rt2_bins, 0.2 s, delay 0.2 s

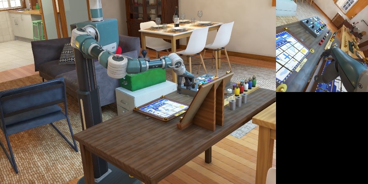R 554 122 965, 1 0 -100, 12 99 0, 69, tips 15 5 124, 23 89 126, 6 89 126, -10 40 66, -21 39 59. Base. Camera 1354 -1438 1605, -55 76 -34, 82 56 -7

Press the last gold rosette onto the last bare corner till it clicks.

0 128 128 128 129 128 129 69 128 128 128 128 128 128 128 128 128 128 128 128 128 128 128 128 128 128
